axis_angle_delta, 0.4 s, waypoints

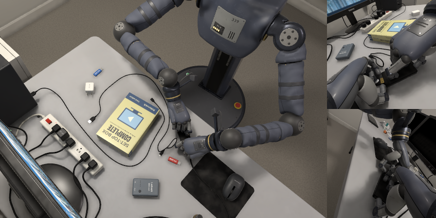R 487 73 6, 10 17 -98, 49 85 20, 32, tips 16 15 108, 15 81 110, 7 43 74, -10 40 66, -22 39 59. L 532 127 3, -23 -28 -93, -80 60 2, 15, tips 17 -26 106, 17 -69 107, 6 -43 74, -10 -40 66, -21 -39 60. Base. Camera 955 232 1028, -42 -23 -88, -59 80 7

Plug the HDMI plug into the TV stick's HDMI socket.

right position: 0.0 0.0 -1.0; rotation: -0.84 0.47 0.27 1.8; gripper: 3.2; thumb: -0.1 0.0 0.1; index: 0.0 0.0 0.2; middle: 0.0 0.0 0.0; ring: 0.0 0.0 0.0; little: 0.0 0.0 0.0
left position: 1.7 1.5 -0.4; rotation: -0.59 -0.04 -0.80 7.9; gripper: 1.5; thumb: 0.0 0.0 0.0; index: 0.0 0.0 0.1; middle: 0.0 0.0 -0.1; ring: 0.0 0.0 0.0; little: 0.0 0.0 0.0
base: 0.0 0.0 0.0
